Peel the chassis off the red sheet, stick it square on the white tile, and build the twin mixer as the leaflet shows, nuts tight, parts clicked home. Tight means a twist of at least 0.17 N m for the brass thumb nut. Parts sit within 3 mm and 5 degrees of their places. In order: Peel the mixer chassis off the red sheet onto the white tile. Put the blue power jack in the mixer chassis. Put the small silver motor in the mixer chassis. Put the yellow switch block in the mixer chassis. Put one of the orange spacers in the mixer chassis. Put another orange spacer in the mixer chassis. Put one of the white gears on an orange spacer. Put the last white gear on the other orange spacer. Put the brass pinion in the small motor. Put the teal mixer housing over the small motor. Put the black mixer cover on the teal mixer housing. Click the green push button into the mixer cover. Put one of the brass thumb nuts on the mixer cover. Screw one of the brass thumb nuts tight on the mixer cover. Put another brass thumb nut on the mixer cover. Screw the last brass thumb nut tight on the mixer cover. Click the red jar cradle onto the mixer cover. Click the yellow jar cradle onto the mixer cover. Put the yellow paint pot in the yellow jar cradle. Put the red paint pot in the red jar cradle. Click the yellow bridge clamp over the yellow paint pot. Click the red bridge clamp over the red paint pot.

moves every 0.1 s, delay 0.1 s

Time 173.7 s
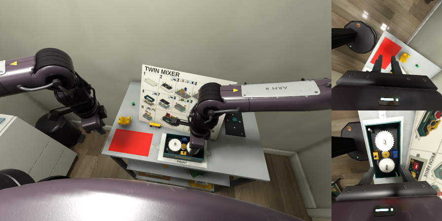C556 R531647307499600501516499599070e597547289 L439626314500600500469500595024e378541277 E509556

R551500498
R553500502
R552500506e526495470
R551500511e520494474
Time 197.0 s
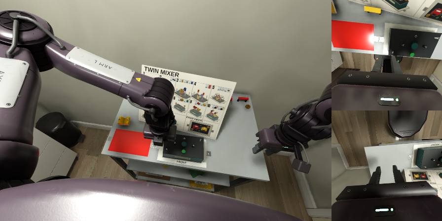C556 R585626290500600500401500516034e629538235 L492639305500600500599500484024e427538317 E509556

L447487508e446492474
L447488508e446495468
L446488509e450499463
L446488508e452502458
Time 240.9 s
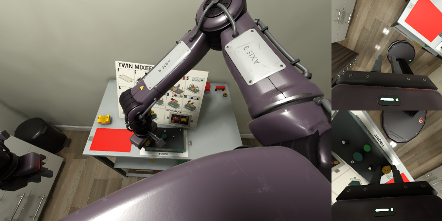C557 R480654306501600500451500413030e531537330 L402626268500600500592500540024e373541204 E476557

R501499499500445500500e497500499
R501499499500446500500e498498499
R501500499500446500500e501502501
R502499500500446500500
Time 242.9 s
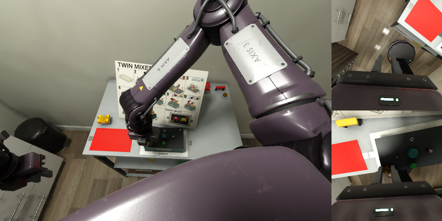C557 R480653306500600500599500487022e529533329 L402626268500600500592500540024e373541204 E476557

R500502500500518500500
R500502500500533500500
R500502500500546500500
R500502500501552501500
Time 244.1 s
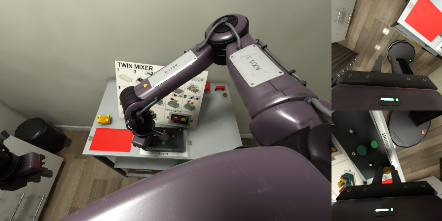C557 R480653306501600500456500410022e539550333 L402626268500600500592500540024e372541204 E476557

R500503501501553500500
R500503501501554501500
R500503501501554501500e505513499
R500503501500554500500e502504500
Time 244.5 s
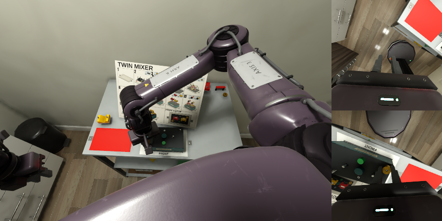C557 R480653306501600500405501470022e541556333 L402625268500600500592500540024e372541204 E476557

R500503501500554500500e499500500
R500503501501554500500e500503500
R501503501501553500500e499501500
R501503501501554500500
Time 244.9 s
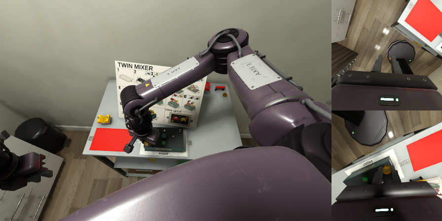C557 R479654307500600500412501548022e542557333 L402626268500600500592500540024e372541204 E476557

R501503501501554500500e498499500
R501503500500554500500
R501503500501554500500e499505499
R501503500501554500500e498499500
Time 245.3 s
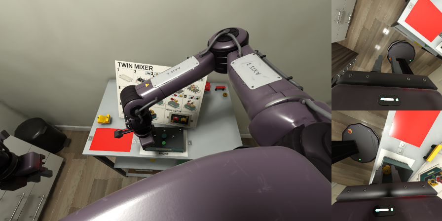C557 R480654307500600500474500597022e542557333 L402626268500600500592500540024e373541204 E476557

R501503500500553500500
R501503500500554500500e503510499
R501503500500550500500
R501503500500531500500
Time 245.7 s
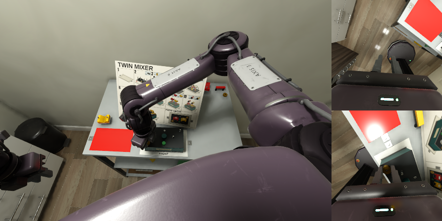C557 R480654306501600500552500585022e543559332 L402626268500600500592500540024e373541204 E476557

hold
R501503500501503500500
hold
hold
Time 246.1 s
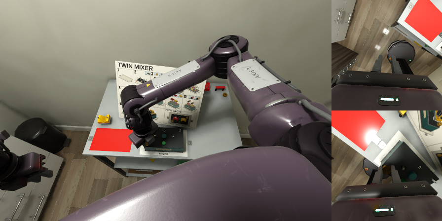C557 R479654307500600500573500568022e543561332 L402626268500600500592500540024e372541204 E476557

R501503500500500500510
R501503500500500500508
hold
hold
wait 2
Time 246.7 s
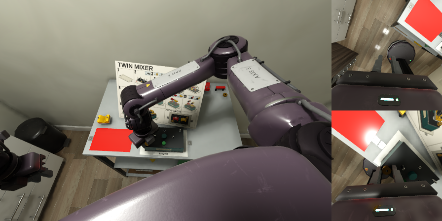C557 R480655307501600500574500568032e543561332 L402626268500600500592500540024e373541204 E476557

R502499499500496501500
R502499499500477501500
R501499499500456500500e493488501
R501499499500447500500
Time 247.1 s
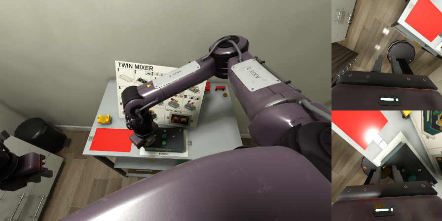C557 R480655306500600500562500578030e544561332 L402626268500600500592500540024e373541204 E476557

R501499500500446500500
R501499500500446500500e494485501
R501499499500446500500
R501499499500446500500
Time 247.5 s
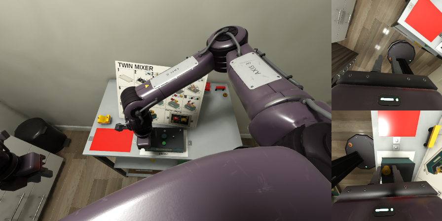C557 R480655306500600500486500599030e541554332 L402626268500600500592500540024e373541204 E476557

R502499499500445500500
R501499500500446501500e492485499
R501499500500446500500
R502499499500446500500
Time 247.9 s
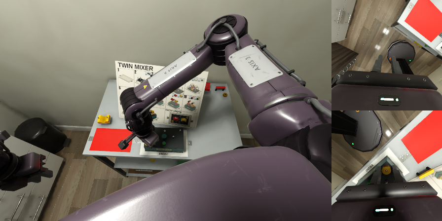C557 R480655306500600500417500556030e538548332 L402626268500600500592500540024e373541204 E476557

R502499499500445500500e493486498
R501499499499445500500e491483497
R501499500499446500500
R501499500500446500500
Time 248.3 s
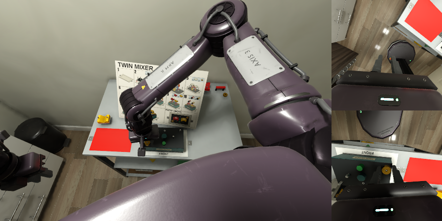C557 R480654306501600500403501476030e534541331 L402626268500600500592500540024e373541204 E476557

R501499500500446501500e496493498
R502499499500446501500
R502500499500446500500e499499500
R501500500500445500500e499502500
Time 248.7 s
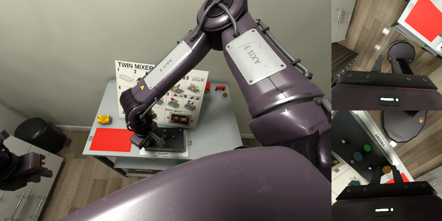C557 R480654306500600500452500412030e532536330 L402626268500600500592500540024e373541204 E476557

R501499500500445500500e502502501
R501499500500446500500
R502499499500446500500e500499500
R501499499500445500500e501503501
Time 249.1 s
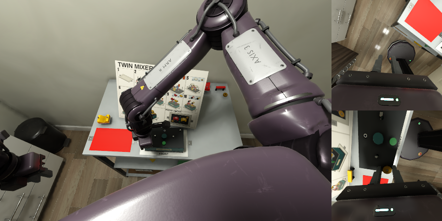C557 R480654306500600500532500405030e531536330 L402626268500600500592500540024e373541204 E476557

R501499499499446500500e499501500
R502499500500446500500e500499500
R502500500500449500500e500500500
R501500499500468500500
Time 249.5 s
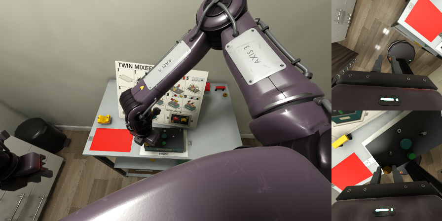C557 R480654306500600500595500469030e532537330 L402626268500600500592500540024e373541204 E476557

hold
hold
R501499500500500500495
hold
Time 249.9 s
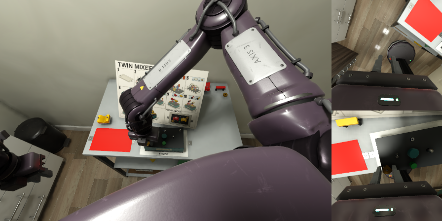C557 R480654306500600500599500487030e531536330 L402626268500600500592500540024e373541204 E476557

hold
R501499499500500500495
R501499499500500500495
hold
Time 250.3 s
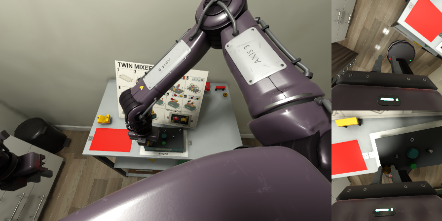C557 R480654306501600500599499488023e531536330 L402626268500600500592500540024e373541204 E476557

R500500499500502501495
R500501499500508501500
R500502500500517500500
R500502499500533500500
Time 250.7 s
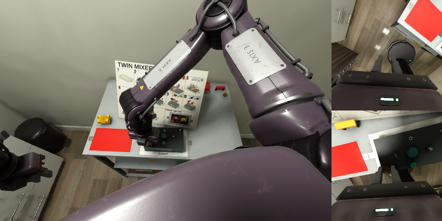C557 R480654306501600500598499479022e531536330 L402626268500600500592500540024e373541204 E476557

R500502499500547501500
R500502499500553501500
R500502500500554501505
R500502500501554501500
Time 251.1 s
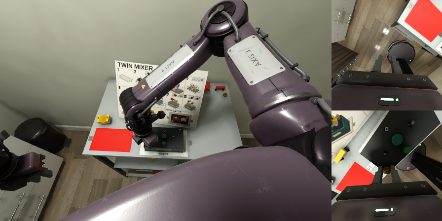C557 R480654306501600500562499422022e535542331 L402626268500600500592500540024e372541204 E476557

R500503500501554500500
R500503500500554500500e505515501
R500503500500554501500
R500503500500554501500
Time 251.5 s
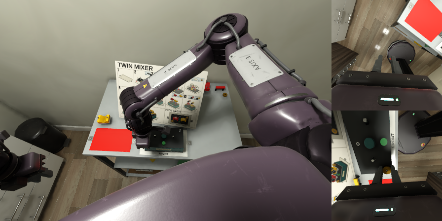C557 R480654306501600500486500401022e538549333 L402626268500600500592500540024e372541204 E476557

R500503500501554500500
R500503500501554500500
R500503501500555501500e505514499
R500503501500554501500e503509499
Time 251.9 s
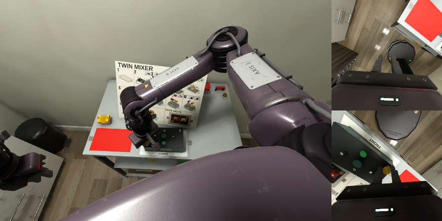C557 R480654306501600500418500442022e541556333 L402626268500600500592500540024e372541204 E476557

R500503501501554500500e499502500
R500503501501554500500
R500503501501554500500e500503500
R501503501500554500500e499498500
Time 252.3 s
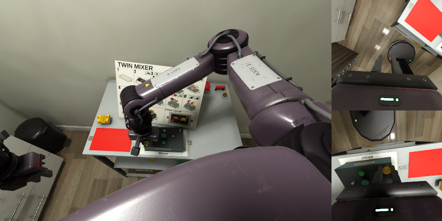C557 R479654306500600500402500519022e542557333 L402626268500600500592500540024e372541204 E476557

R501503501501554500500
R501503501501554500500e499501500
R501503501500554500500
R501503501500554500500e501502500
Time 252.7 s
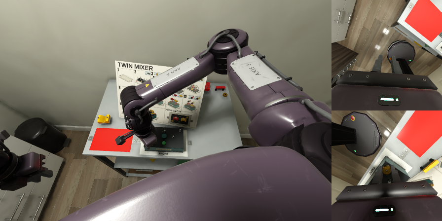C557 R479654306500600500446500584022e542557333 L402626268500600500592500540024e372541204 E476557

R501503500501554500500e498499500
R501503500501554500500e499501500
R501503500500554500500e499500500
R501503500500555500500
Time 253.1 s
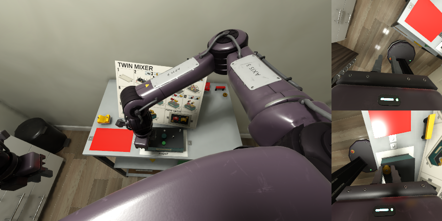C557 R479654306500600500524500597022e542557332 L402626268500600500592500540024e372541204 E476557

R501503500500551500500e503510499
R501503500500531500500
R501503500500511500500
hold
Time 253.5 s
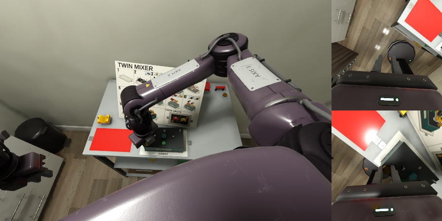C557 R479654307500600500573500568022e543560332 L402626268500600500592500540024e372541204 E476557

hold
R501503500500500500510
R501503500500500500508
hold
hold
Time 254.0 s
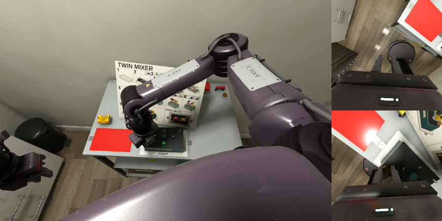C557 R479655307500600500574500567029e543560332 L402626268500600500592500540024e372541204 E476557

R501500499500497500500
R502499498500479500500
R502499498500460501500
R502499499500451501500e496488501
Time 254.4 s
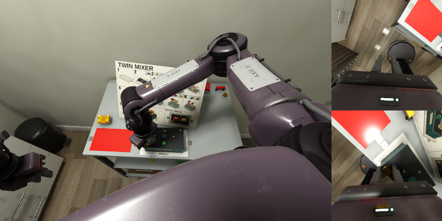C557 R480655306500600500557500582030e543559332 L402626268500600500592500540024e373541204 E476557

R502499500500450500500
R501499500500450500500e492486500
R501499500500450500500
R501499500500450500500
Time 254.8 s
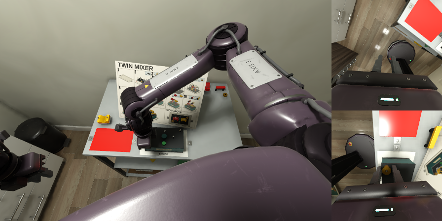C557 R480655306500600500484500599030e541554332 L402626268500600500592500540024e373541204 E476557

R501499499500450500500e492486500
R502499499500449501500
R501499499500449501500
R501499500500450500500e491486498
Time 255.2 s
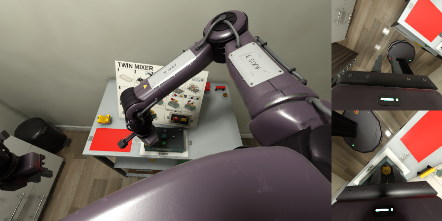C557 R480654306500600500420500560030e538548332 L402626268500600500592500540024e373541204 E476557

R501499500500450500500
R501499499500450500500
R502499499500450500500e490485496
R501498500500449500500
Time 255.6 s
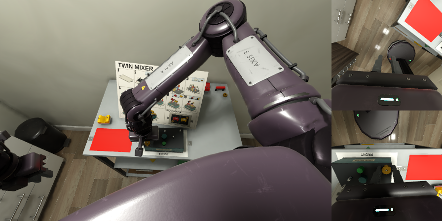C557 R480655306500600500401500487030e534542331 L402626268500600500592500540024e373541204 E476557

R501499500500450500500e496492498
R501499499500450501500
R502499499499450500500e500500500
R502499500500450500500e499501500
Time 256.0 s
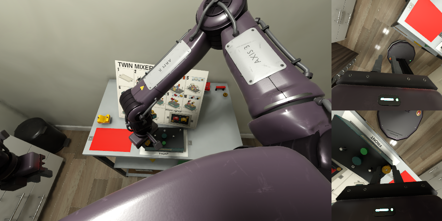C557 R480654306500600500438500422030e531536330 L402625268500600500592500540024e373541204 E476557

R501499500500450500500e501501501
R501499499500449500500e499501500
R502499499500450500500e500501500
R502499500500450500500e500499500
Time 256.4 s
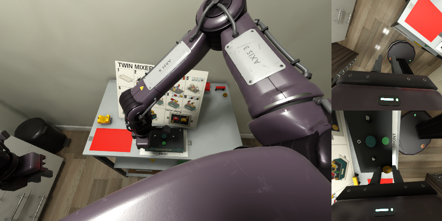C557 R480654306500600500510500401030e531537330 L402626268500600500592500540024e373541204 E476557

R501499500499453500500e498498499
R501499499499471500500
R501500499500490501500
hold
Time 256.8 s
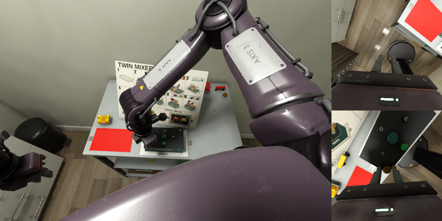C557 R480654306501600500560499420030e531536330 L402626268500600500592500540024e373541204 E476557

R501499500500500500495
hold
hold
R501500499500501500495
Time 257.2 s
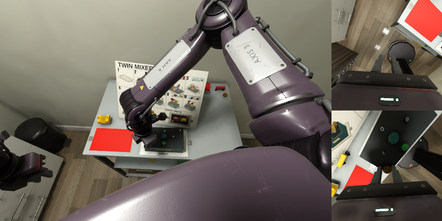C557 R480654306500600500561499421026e531536330 L402626268500600500592500540024e373541204 E476557

R501500500500501500495
hold
R501500501501500501495
hold
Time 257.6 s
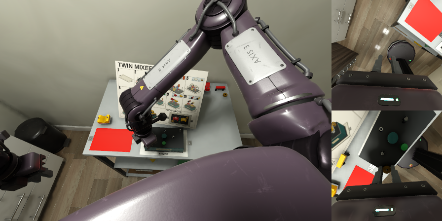C557 R480654306501600500560499420023e531536330 L402626268500600500592500540024e373541204 E476557

R501500501500501500500
R501501501500508500500
R501502501501518500500
R501502500501533500500
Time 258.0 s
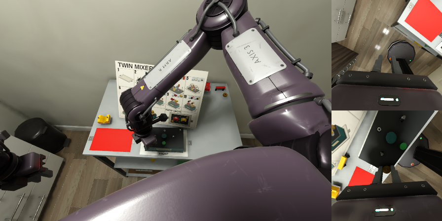C557 R480654306500600500553500415022e531537330 L402626268500600500592500540024e373541204 E476557

R501503500500547500500
R501503500500553500500
R501503500501555500500
R501503500501555500500
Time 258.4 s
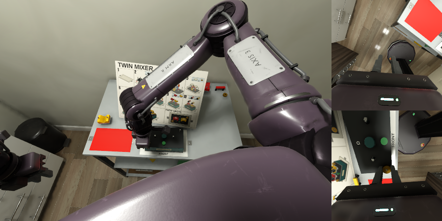C557 R480654306501600500487500401022e535542332 L402626268500600500592500540024e373541204 E476557

R501503500500554500500
R501503500500554500500e507514502
R501503500501555500500
R501503500501555500500
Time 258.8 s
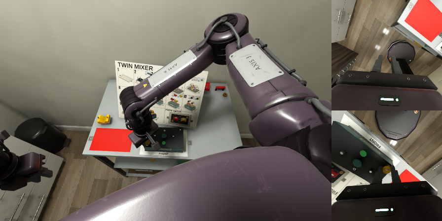C557 R480654307501600500418500442022e538549333 L402626268500600500592500540024e372541204 E476557

R501503500500554500500
R501503500500555501500
R501503500501555500500e504515499
R500503500501555500500e501510499
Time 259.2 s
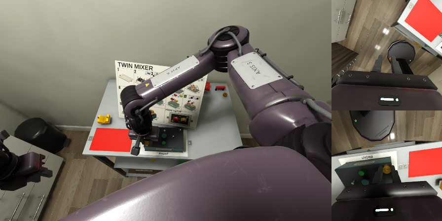C557 R480654307500600500402500520022e542555333 L402626268500600500592500540024e372541204 E476557

R500503500500552500500e500502500
R500503500500539500500
R500503500500525500500e500502500
R500503500500519501500
